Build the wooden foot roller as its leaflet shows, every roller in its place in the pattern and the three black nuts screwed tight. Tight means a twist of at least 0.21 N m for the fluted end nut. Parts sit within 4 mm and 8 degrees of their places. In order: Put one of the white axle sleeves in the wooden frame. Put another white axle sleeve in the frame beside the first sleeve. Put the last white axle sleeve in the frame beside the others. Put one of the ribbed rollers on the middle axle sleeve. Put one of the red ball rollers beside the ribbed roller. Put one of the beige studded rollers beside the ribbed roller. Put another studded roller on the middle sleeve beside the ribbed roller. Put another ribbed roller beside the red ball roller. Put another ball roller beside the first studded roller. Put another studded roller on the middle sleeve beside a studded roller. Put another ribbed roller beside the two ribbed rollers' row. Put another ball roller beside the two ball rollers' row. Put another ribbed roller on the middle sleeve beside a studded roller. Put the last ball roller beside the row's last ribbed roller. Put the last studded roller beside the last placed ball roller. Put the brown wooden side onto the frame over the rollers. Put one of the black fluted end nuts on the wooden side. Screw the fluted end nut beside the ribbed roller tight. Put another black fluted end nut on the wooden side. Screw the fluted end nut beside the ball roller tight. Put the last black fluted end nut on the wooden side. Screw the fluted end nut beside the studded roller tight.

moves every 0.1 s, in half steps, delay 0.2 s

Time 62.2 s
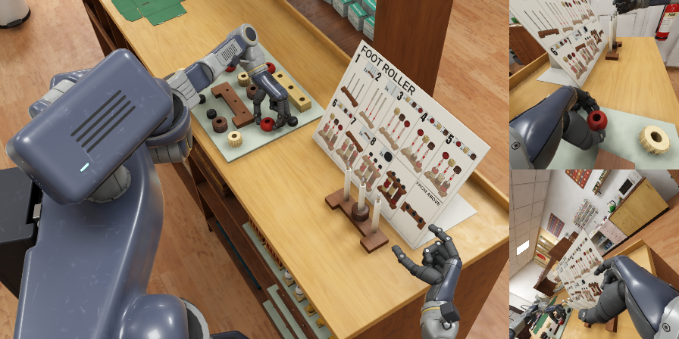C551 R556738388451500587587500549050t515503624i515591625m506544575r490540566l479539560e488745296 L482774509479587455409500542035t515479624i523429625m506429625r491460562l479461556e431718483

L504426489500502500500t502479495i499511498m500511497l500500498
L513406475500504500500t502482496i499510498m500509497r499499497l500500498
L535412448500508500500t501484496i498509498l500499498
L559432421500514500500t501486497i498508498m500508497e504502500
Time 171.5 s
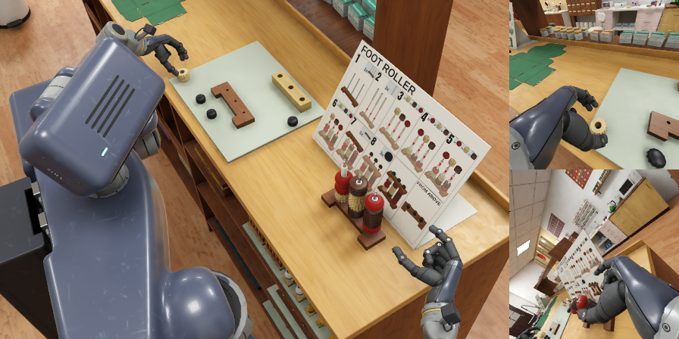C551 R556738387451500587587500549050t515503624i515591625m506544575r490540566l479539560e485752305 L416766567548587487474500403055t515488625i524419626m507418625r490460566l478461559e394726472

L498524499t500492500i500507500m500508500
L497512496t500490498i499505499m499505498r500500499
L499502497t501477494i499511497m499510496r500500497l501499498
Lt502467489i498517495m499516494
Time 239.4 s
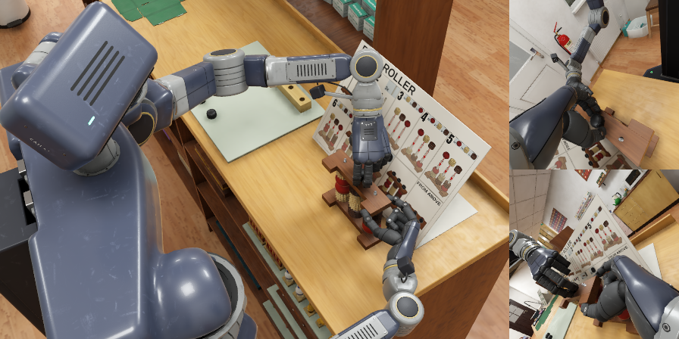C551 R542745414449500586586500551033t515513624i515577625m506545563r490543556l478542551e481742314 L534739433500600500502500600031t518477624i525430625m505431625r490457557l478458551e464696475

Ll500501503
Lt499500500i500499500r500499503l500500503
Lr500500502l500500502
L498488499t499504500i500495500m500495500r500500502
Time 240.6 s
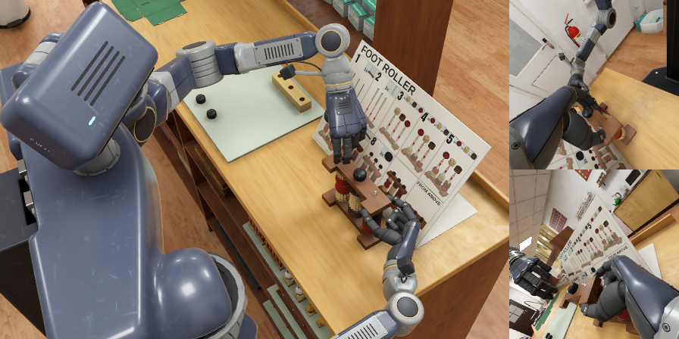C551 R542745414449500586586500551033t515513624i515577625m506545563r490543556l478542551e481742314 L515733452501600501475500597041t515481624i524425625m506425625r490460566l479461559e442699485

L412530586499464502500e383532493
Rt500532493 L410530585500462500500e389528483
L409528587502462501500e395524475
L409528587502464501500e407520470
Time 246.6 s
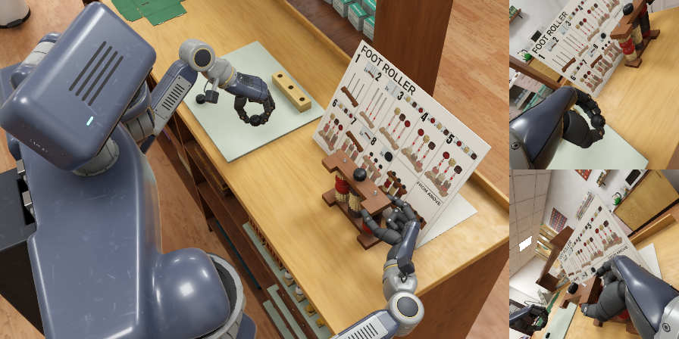C551 R542745414448500586586500552033t515513624i515577625m506545563r490543556l478542551e481742314 L483745481499600500401499489022t515474624i524437625m506437625r490458556l478458551e405737445

L585462407498478499500e551484553
L585464407501478498500e567472569
L586464408501478498500e592466566
L587464406498478499500e618460551
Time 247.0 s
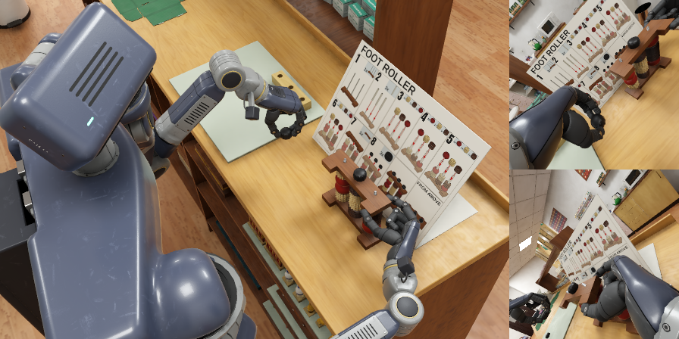C551 R542745414449500586586500551033t515513624i515577625m506545563r490543556l478542551e481742314 L502737461499600501404499473022t515474624i524437625m506437625r490458556l478458551e417734456

L588462405498476499500e635454532
L587462404499476497500e643450510
L584462405501478498500e644446487
L583466406500480500500e634446468
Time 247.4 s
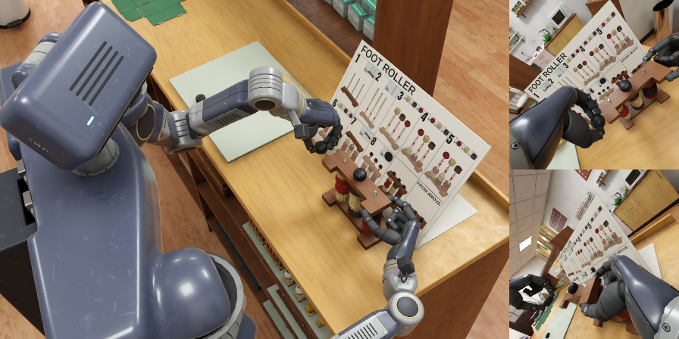C551 R542745414448500586586500552033t515513624i515577625m506545563r490543556l478542551e481742314 L521729442499600500410500456022t515474624i524437625m506437625r490458556l478458551e445724464

L575486416498482499500e605458454
L561508431499484497500e569476453
L534526459499490497500
L510534485
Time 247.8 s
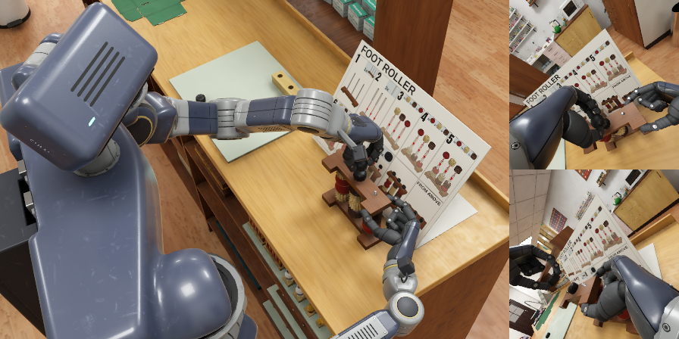C551 R542745414448500586586500552033t515513624i515577625m506545563r490543556l478542551e481742314 L538726424499600500417500444022t515474624i524437625m506437625r490458556l478458551e468715455

L498526499
hold
hold
hold
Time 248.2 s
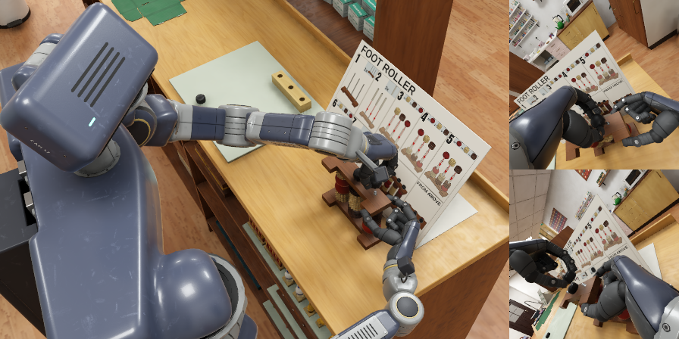C551 R542745414448500586586500552033t515513624i515577625m506545563r490543556l478542551e481742314 L540731422500600500418500442022t515474624i524437625m506437625r490458556l478458551e468717454

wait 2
L496500500
hold
L497498501502500501500
L497498501
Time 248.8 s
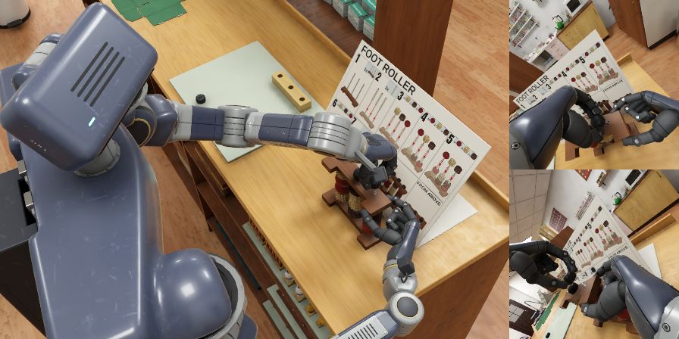C551 R542745414448500586586500552033t515513624i515577625m506545563r490543556l478542551e481742314 L540731422500600500418500443022t515474624i524437625m506437625r490458556l478458551e467718454

hold
hold
L498504499
L501508498
L502510496t500485496m501506498r500499500
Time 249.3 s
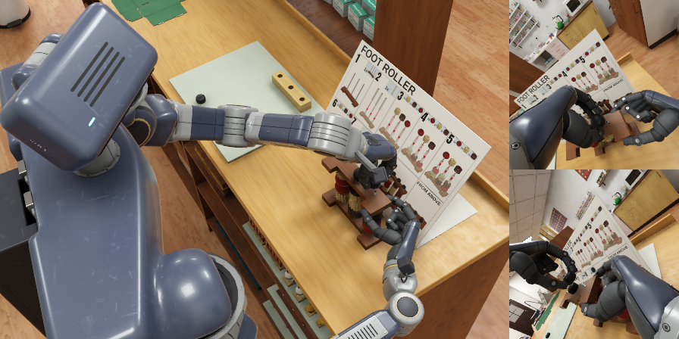C551 R542745414448500586586500552033t515513624i515577625m506545563r490543556l478542551e481742314 L540731422500600500418500443022t515474624i524437625m506437625r490458556l478458551e467717454

L502508496
L502508496
L500510496
L499510497
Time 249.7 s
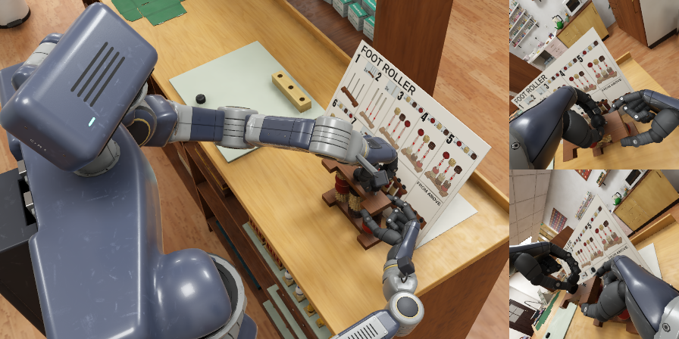C551 R542745414448500586586500552033t515513624i515577625m506545563r490543556l478542551e481742314 L541734422500600500418500443023t514474624i524437625m507437625r490457556l478458551e467718453

L498510499
L498510499
L498510499t501486497m499506498
L497510501
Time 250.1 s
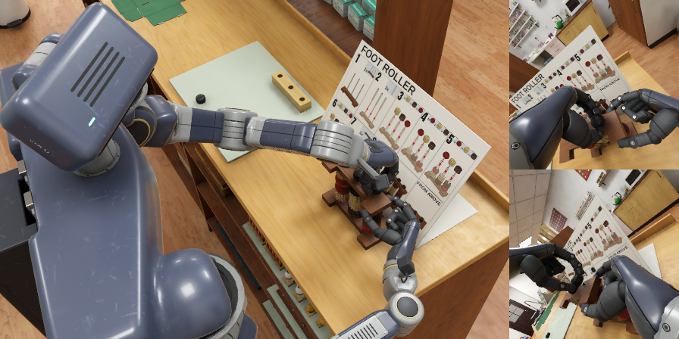C551 R542745414448500586586500552033t515513624i515577625m506545563r490543556l478542551e481742314 L541736421500600500418500443023t514474624i524437625m507437625r490457556l478458551e466719453

L497510501
L498508499t501487497i499507498
hold
R498498499500500500500 L497498501
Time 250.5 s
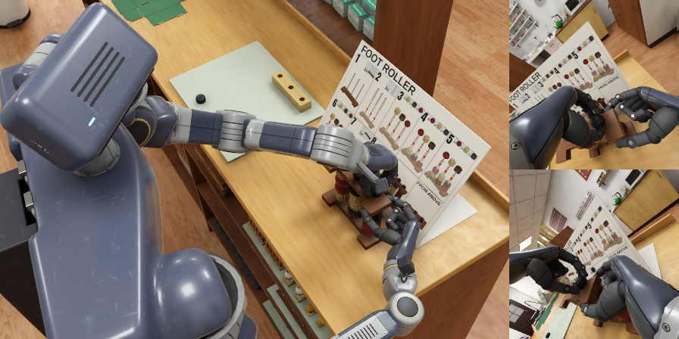C551 R542745414448500586586500552033t515513624i515578625m506545563r490543556l478542551e481742314 L541738421500600501418500443023t514474624i524437625m506437625r490457556l478458551e465720452

Lt502487497
hold
hold
hold
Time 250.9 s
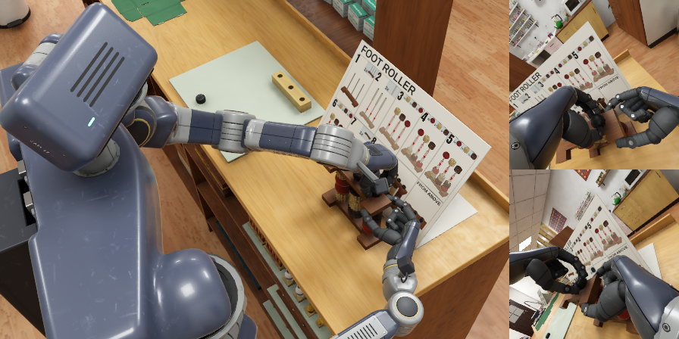C551 R542745414449500586586501551033t514513624i515577625m506545563r490543556l478542551e481742314 L541738421500600500418500443023t515475624i524437625m506437625r490457556l478458551e465720452

L498500499
L498500499500522500500
L498500499500562500500t501488497i498506498m500505498
L497500501499590502500
L497500501498598499500e455496549
L497500501498598499500t500487497i499507498m500505498
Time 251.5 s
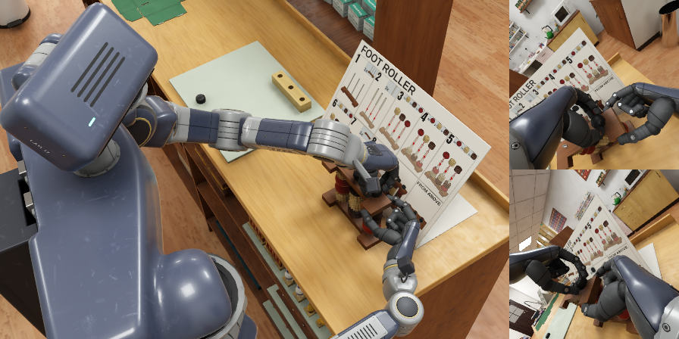C551 R542745414449500586586501551033t514513624i515577625m506545563r490543556l478542551e481742314 L541738421499600501402499478023t516475624i523436625m506437625r490457556l478458551e459721458

L497500501500598500500t500486496i499508498m500506498
L497500501500600500500t500485496i499509497
R498500499 L497500501498600499500
L497500501497600501500
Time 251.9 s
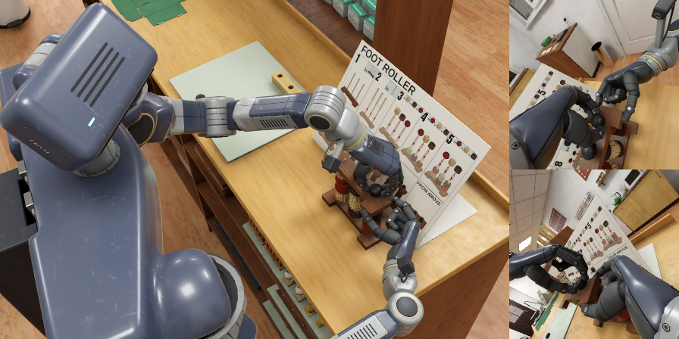C551 R542745414449500586586501551033t514513624i515577625m506545563r490543556l478542551e480742314 L541738421500600501413499550023t516474624i524436625m506437625r490457556l478458551e456717466

L498500504499600502500m500507497
L499500502500600500500
L497500501500600500500t499485496i498510497m500508497
L496498503500600500500
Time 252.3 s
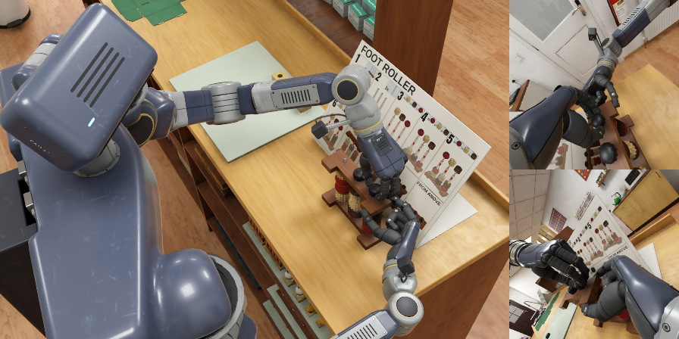C551 R542745414449500586586501551033t514513624i515578625m506545563r490543556l478542551e481742314 L541738421500600500470500596022t516474624i524436625m506437625r490457556l478458551e466708466

L498498504499600502500e581428451
L499500502502600501500
L499500502502600501500
L497498501502582501500t500492499i499505499m500504499
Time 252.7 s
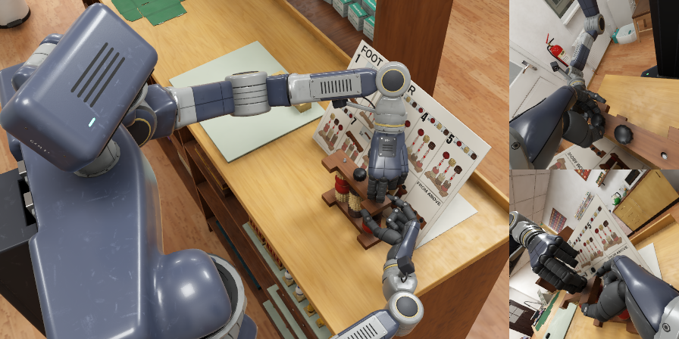C551 R542745414449500586586501551033t515513624i515578625m506545563r490543556l478542551e481742314 L541738421500600500543500590022t516473624i523436625m507436625r490457556l478458551e482695456

L497498501502550501500t500501500i500501500m500501500
L497498501502498501500t500502500i500499500m500499500
L496500503502442501500t499503500i500498500m500497500e468528551
L496500503502406501500t499503500i500497500m500496500
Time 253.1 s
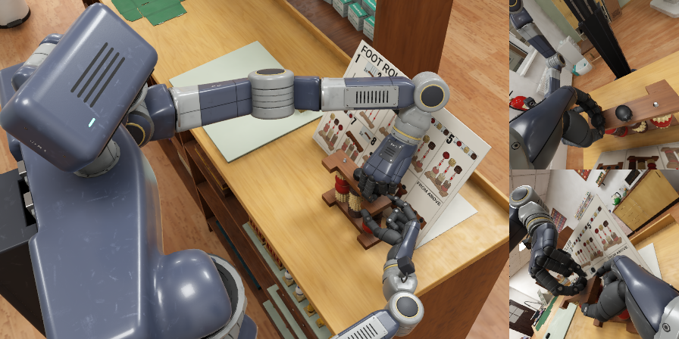C551 R542745414449500586586501551033t514513624i515578625m506545563r490543556l478542551e481742314 L541738421500600500571500570025t516475624i524434626m507435626r490457556l478458551e488689447

L496500503500394500500t500504500i500494500m500493500r500501502l500501501
L497498501500392500500t500502500m500494499r500500504l501502505
L496496498500392500500r500501504l500501503e419562549
L497496496500392500500m500499500l501502503
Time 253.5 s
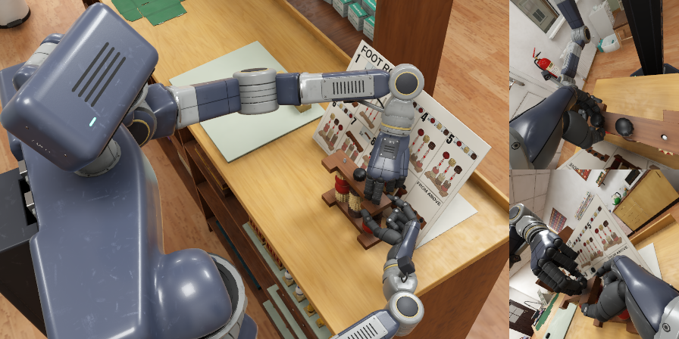C551 R542745414449500586586501551033t514513624i515577625m506545563r490543556l478542551e480742314 L541738421499600501505499600035t516478624i524428626m507428626r490458558l478459553e473702463

L496498498500394500500t499501500r500503504l501502503
L496498498499394497500r500502504
L496498498501394498500r500501505
L499498497500394500500r500500502l500500501
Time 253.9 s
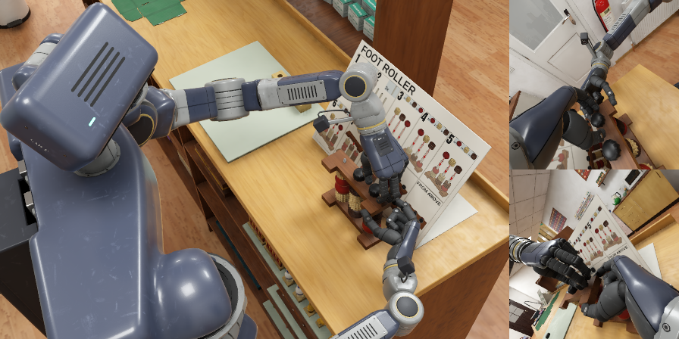C551 R542745414449500586586501551033t514513624i515578625m506545563r490543556l478542551e481742314 L541738421500600501432499573037t515479624i524427626m507427625r490460563l479462557e458714468

L499500497500394500500r500500502l500500501
L499500497500394500500e517516468
L499500497500394500500l500499501
L498500499502394501500
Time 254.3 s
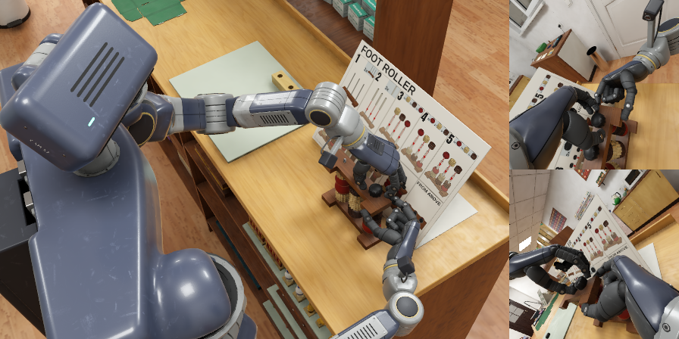C551 R542745414449500586586501551033t514513624i515578625m506545563r490543556l478542551e481742314 L541738421500600500401500512037t515479624i524427626m507427625r490460566l479462558e456720463

L498500499502394501500e566490442
L498500499502410501500t500496501i500506500m500505500
L496500498504438502500t500496500
L496500498503458504500t500495500i500506500m500506500
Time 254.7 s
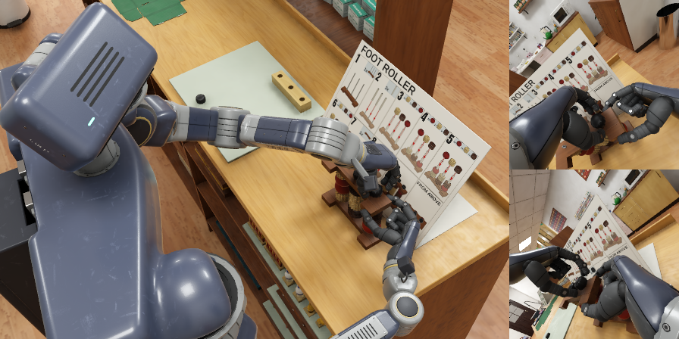C551 R542745414449500586586501551033t514513624i515578625m506545563r490543556l478542551e481742314 L541738421501600499421500439037t515479624i524427626m507427625r490460566l478461559e467719452

L497500501502466501500t500495500i500504500m500505500
L497500501500468500500
L499498497500468500500t501495499i500503499m500502499e529472493
L499498497500470500500t502485496i499508498m499506497r500500497l501500498e541432529
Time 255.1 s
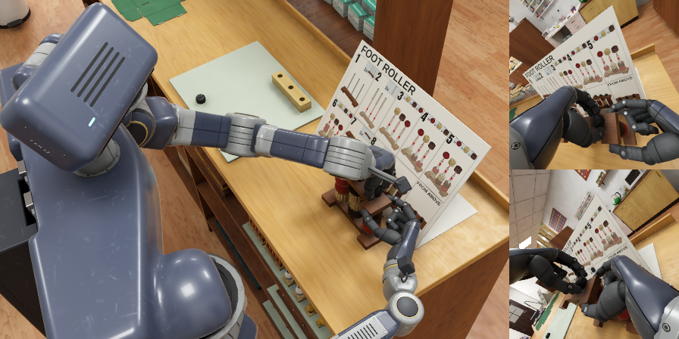C551 R542745414449500586586501551033t514513624i515578625m506545563r490543556l478542551e481742314 L541738421500600500447500415026t514475625i524434626m507434626r490460566l478461559e472718446

L497500501502482501500t503480493i498511496m499510495e529438534
Lt503484495i498509497m499510496r500500497l501499497
Lt502483495i498509497m500510496r500500497
Lt502482495m500510497r500500497l501500498
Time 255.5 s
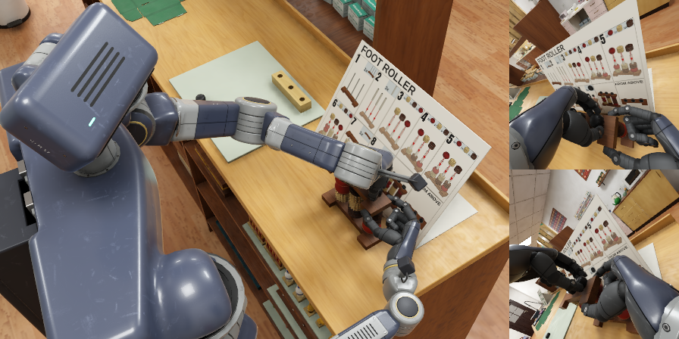C551 R542745414448500586586501552033t514513624i515577625m506545563r490543556l478542551e481742314 L541738421500600501459501409022t515473624i524436625m506434625r490460564l479461557e478708450

L496498503499510502500t501487497i499507499m500508498r500500497l500500498
L497498501499548502500t501485496i499508498r500500497l500500498
L497498501498584499500t500483496i499509498m500509497l500500498e451504569
L495500502498602499500t500483495r500499497l500499498
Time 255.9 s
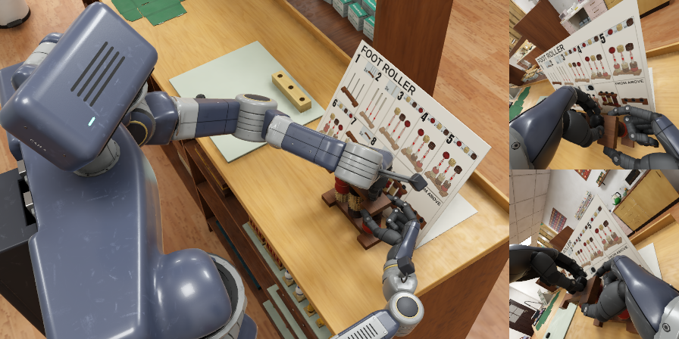C551 R542745414448500586586501552033t514513624i515578625m506545563r490543556l478542551e481742314 L541738421499600500453500412023t516473624i524436625m506435625r490460560l479460554e475708453

L495498502500604500500t499484496i499507498m500507497l500499498e432498575
L497500501500604500500t498487497i499506498m500506498
L497500501498604499500t498489497i499505498m500505498r500499499l500499499
L497498501498602499500t498490498e455484546
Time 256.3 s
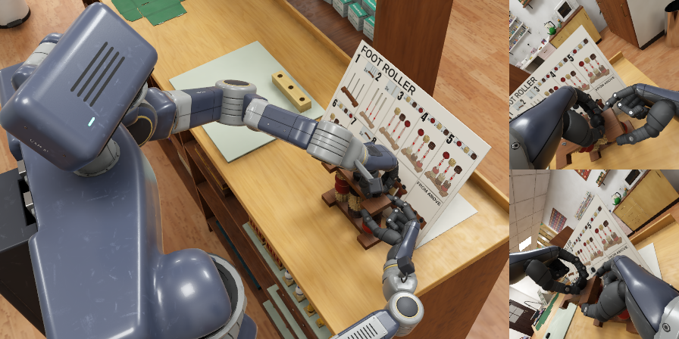C551 R542745414449500586586501551033t514513624i515578625m506545563r490543556l478542551e481742314 L541738421499600501406499467022t516473624i524437626m506435625r490459557l478459552e462708469

L499498502498598499500t498491498i499504499m500505499r500499499
L499498502498596499500t498490498i499505499m500506498r499499499
L499498502498594499500
L501500503498596499500r500498499
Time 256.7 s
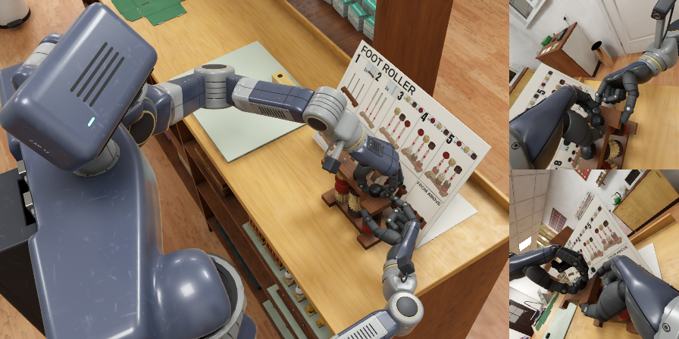C551 R542745414449500586586501551033t514513624i515578625m506545563r490543556l478542551e481742314 L540738421499600501408499540023t516473624i524436625m506435626r490459556l478458551e456704476

L501498503498598499500t498491498m500505498
L501498503498602499500t497492498
L500500500500604500500t497493498i499505499e575460459
L500500500500604500500r500500501
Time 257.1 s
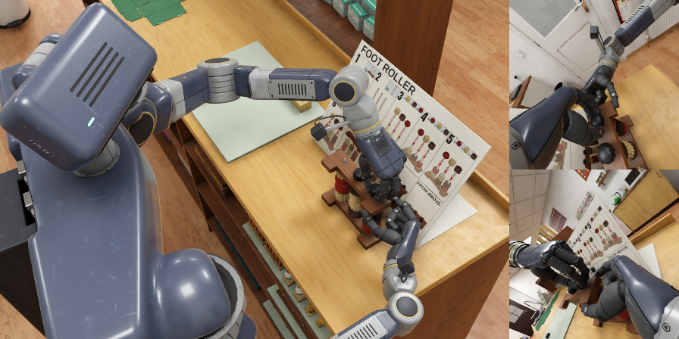C551 R542745414449500586586501551033t514513624i515578625m506545563r490543556l478542551e481742314 L540738421499600501458499591023t516473624i524436626m507434626r490457556l478458551e464700472

L500498500500604500500
L500498500498606499500
L501500498500606500500t498492498
L501498498500582500500t499496499i499502499m500503499
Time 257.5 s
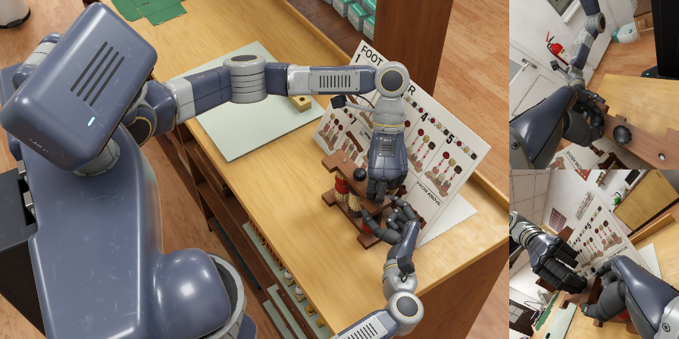C551 R542745414449500586586501551033t515513624i515578625m506545563r490543556l478542551e481742314 L540738421500600500543500590023t515473624i524436626m507434626r490457556l478458551e481690459

L499498497500548500500t500501500i500499500m500499500
L498500499502494501500t500502500i500498500m500499500e502490501
L498500499502438501500t500503500i500498500m500497500
L497500501500404500500t500504500i500497500m500496500
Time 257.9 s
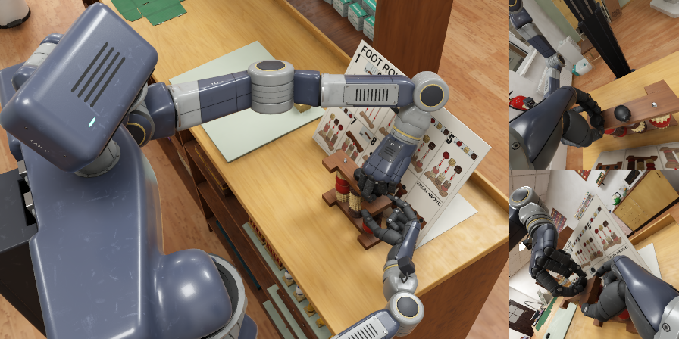C551 R542745414449500586586501551033t514513624i515578625m506545563r490543556l478542551e481742314 L541738421500600500570500571026t516474624i525434626m507432626r490457556l478458551e488685450

L496498500498394499500t500505500i500493500m500495500r500501502l500501502
L496496498500392500500t500503500i499493499r500502506l501503503e415550577
L496496498500392500500i499496499r500501504l501502505
L498498499499394497500i499500500r499500504
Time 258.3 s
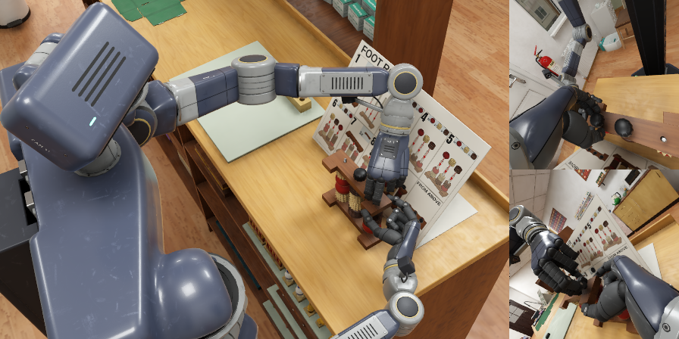C551 R542745414449500586586501551033t514513624i515578625m506545563r490543556l478542551e480742314 L541738421499600501503499600037t515479624i524427626m507427626r490458559l478460553e473695467

L499500497499398497500i500501500r500500502e432528538
L497498496498402499500r500500502l500500502e446524523
L497498496498404499500r500500502
L499498497500406500500l500500502
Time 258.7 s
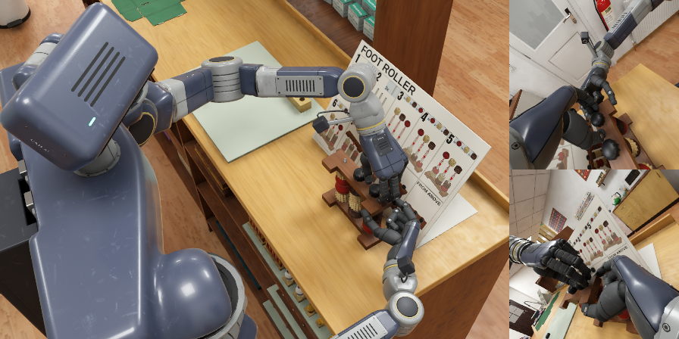C551 R542745414449500586586501551033t514513624i515578625m506545563r490543556l478542551e481742314 L541738421499600501433499574037t515479624i524427625m507427626r490458563l479461557e458702476

L498498499500408500500r500501501l500500502
L498500499500406500500r500501501
L498500499500402500500
L499500497502396501500r500501501
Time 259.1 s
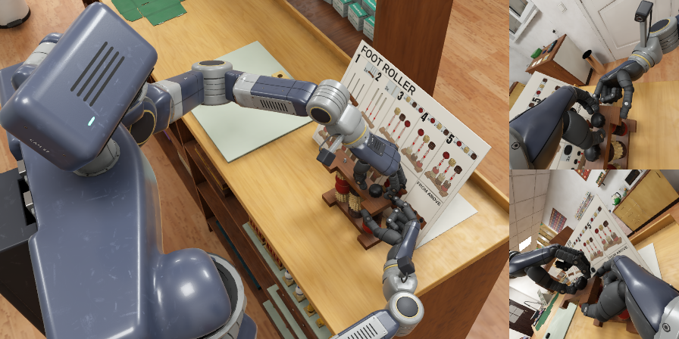C551 R542745414449500586586501551033t514513624i515578625m506545563r490543556l478542551e481742314 L540738421499600500401499513037t515479624i524427625m507427626r490459565l478461559e456706474

L498500499502394501500
L498500499502392501500t500497500i500503500m500504499e572500430
Rt501531493 L498500499502392501500t500495500i500504500m500506499
L498498499504398502500i500504500
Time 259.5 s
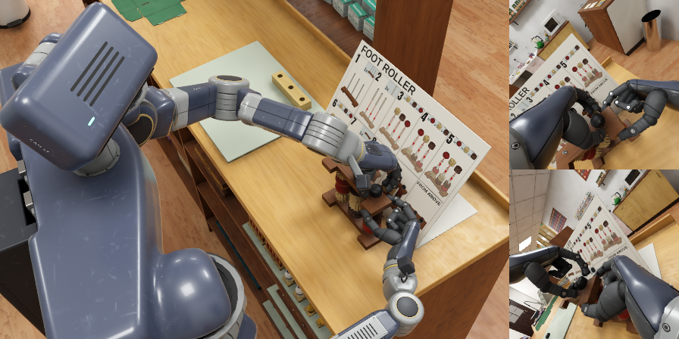C551 R542745414449500586586501551033t514513624i515578625m506545563r490543556l478542551e481742314 L541738421500600499415499448037t515479624i524427625m507427626r490460566l478461559e469709462

L496500498503434504500t500496500i500504500m500505500
L496500500502474501500t500501500i500504500m500504500
L495500502i500504500m500499500
Lt501488497i499504499m499504498r500500499l501500499
